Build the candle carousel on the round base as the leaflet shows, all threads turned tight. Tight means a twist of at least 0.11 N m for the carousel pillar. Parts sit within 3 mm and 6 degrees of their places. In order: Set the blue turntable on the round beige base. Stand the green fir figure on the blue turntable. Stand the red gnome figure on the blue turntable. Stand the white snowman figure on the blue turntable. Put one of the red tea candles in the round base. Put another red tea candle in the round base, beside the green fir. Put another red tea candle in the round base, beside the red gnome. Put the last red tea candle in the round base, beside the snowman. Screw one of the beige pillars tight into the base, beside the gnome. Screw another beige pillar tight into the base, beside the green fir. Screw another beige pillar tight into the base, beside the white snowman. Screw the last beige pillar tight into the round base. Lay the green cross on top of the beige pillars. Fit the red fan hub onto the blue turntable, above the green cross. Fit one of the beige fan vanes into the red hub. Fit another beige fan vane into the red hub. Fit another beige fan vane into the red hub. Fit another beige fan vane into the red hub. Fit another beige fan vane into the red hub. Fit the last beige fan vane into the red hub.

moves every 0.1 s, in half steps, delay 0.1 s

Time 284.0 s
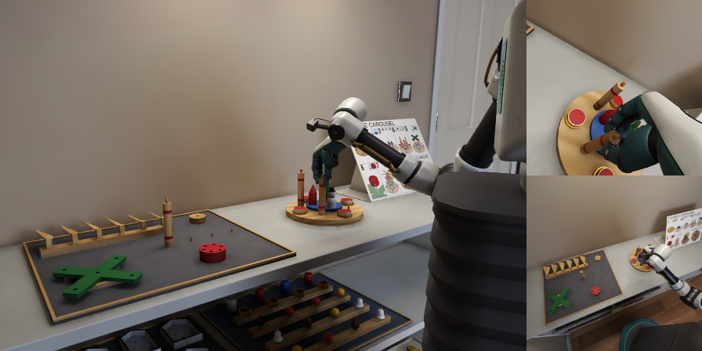C512 R543567549499600500475499597012t515533624i524560626m506560625r490540558l479540553e612559490

R498496496502538498500t501503500i500498500m500499500r500501500l501500500
R500496496502452498500t500499500i500501500m500501500r500500501l500500501
R504496498502396498500t501497500i500504500m500503500r500499501l500499501
R504496498502384498500m500503500
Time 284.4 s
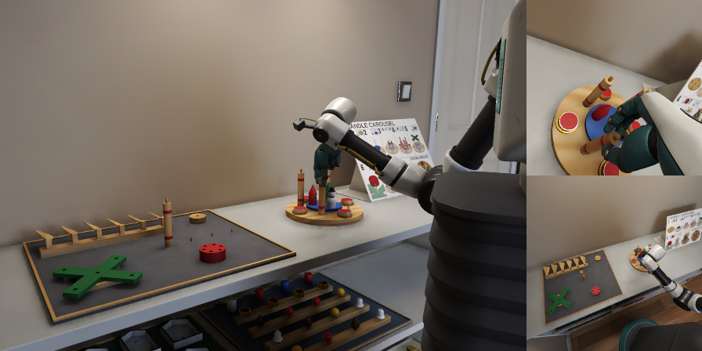C512 R543567549500600501484499599015t515531625i524561626m506561625r490540558l478540553e603559485

R502496498500384498500m500502500
R500496496500384498500i500502500r500500501l501500501
R498496496498388500500r500500503l501500504
R498496496498390500500i500500499r500500503
